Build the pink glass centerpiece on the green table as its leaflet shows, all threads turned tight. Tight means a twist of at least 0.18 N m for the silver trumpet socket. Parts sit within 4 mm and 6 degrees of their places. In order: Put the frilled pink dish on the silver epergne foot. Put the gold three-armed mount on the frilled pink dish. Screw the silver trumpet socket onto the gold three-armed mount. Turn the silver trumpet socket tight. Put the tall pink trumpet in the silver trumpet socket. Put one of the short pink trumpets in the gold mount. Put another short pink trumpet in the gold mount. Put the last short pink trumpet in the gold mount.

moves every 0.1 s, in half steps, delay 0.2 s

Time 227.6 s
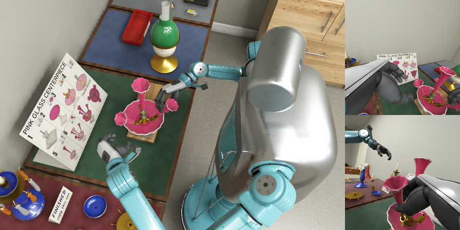C558 R500780425470570435414451486015t515531625i523560625m506560626e605768463 L461742368529565570592500462040t515481625i524426626m506425625e515735272

hold
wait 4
Rt501512497i500496499
hold
hold
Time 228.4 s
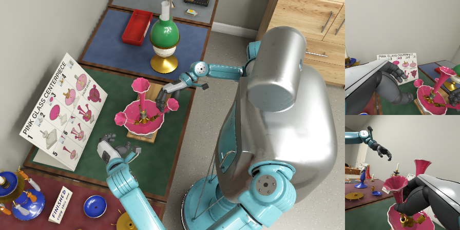C558 R500779425470570435414451486015t515531625i523560625m506560626e605768463 L461742368529565570592500462040t515481625i524426626m506425625e515735272

R500502500
R499506502
R499508504
R497510503
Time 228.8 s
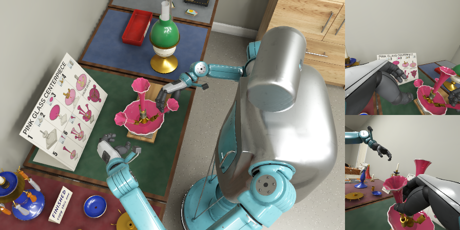C558 R500779425470570435414451486015t515531625i524560625m506560626e605768463 L461742368529565570592500462040t515481625i524426626m506425625e515735272

R495510503
R494510500
R494508500
R496508501
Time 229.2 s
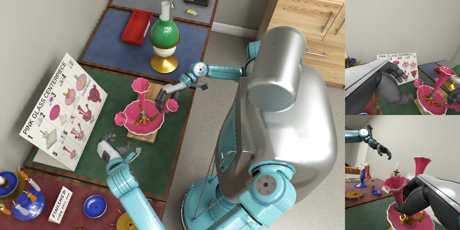C558 R500781426470570435414451486015t515531625i524560625m506560626e605768463 L461742368529565570592500462040t515481625i524426626m506425625e515735272

R495510503
R493510502
R494510500501502498500
R494510500
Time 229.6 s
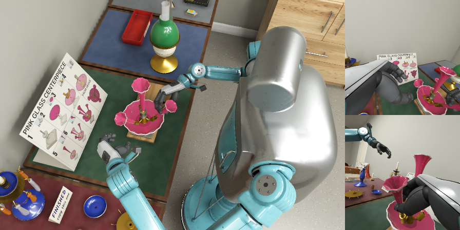C558 R499783426470570435414451486015t515531625i524560625m506560626e604769463 L461742368529565570592500462040t515481625i524426626m506425625e515735272

R496508501
R496508501
R496508501502500501500
hold
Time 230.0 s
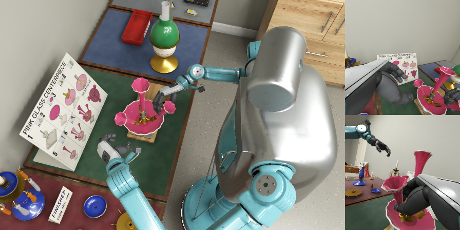C558 R497785426471570435413452487015t515531625i524560625m506560626e603769462 L461742368529565570592500462040t515481625i524426626m506425625e515735272

hold
hold
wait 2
R499500502t500506498i499498499m500496498
Rt500501500i500499500m500499500
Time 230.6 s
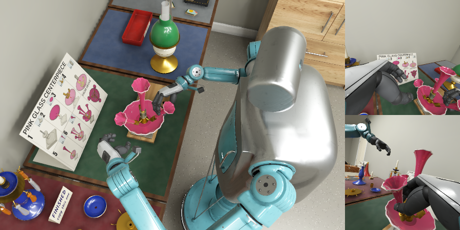C558 R497786426470571436414452487014t515531625i524560625m506560626e602769462 L462742368529565570592500462040t515481625i524426626m506425625e515735272

Rt500499500i500501500m500501500
Rt500499500i500502500m500502500
Rt500498500i500503500m500503500
R501496502t500498500i500503500m500503500
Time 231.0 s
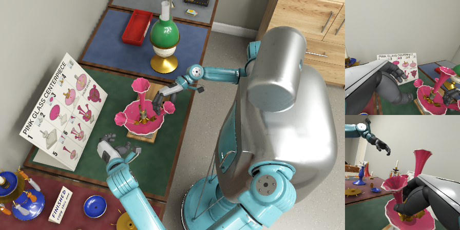C558 R497786426470571436413452487016t515530625i524561626m506561626e602769462 L462742368529565570592500462040t515481625i524426626m506425625e515735272

R507482519t500493500i500508500m500508500
R514470539499502498500t500492500i500509500m500509500
R515476565492512491500t500494500
R511492586487520486500t500498500
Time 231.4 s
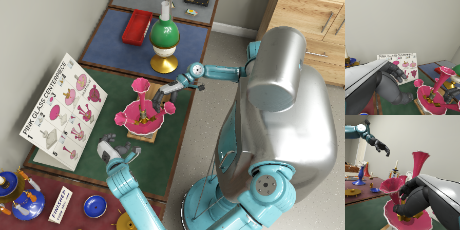C558 R498784429470571436413452487027t515525625i524567625m506567626e603769463 L461742368529565570592500462040t515481625i524426626m506425625e515735272

R503510597486526483500
R495522598485530481500
R487528602485530481500
R481526603484530483500
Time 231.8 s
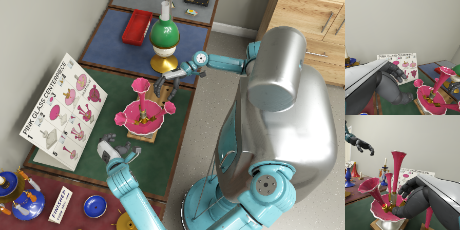C558 R499783447468568435408461504036t515521625i524572626m506572626e607765468 L462742368529565570592500462040t515481625i524426626m506425625e515735272

R473526601484532483500
R467528593484532483500
R460532576482530482500
R452534557482530482500
